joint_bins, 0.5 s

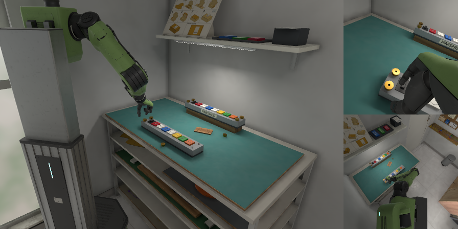R joints -46 46 121 -43 84, 283 -325 946, 11 26 -96, 81 -58 -6, 23, tips 15 20 124, 15 73 125, 6 43 74, -10 40 66. Torso joints 906. Base. Camera -910 -720 1483, 90 16 -40, 18 -98 1

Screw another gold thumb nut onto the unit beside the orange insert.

128 128 128 129 128 62 128 128 128 128 128 128 128 128 128 128 128 128 128 63 129 123
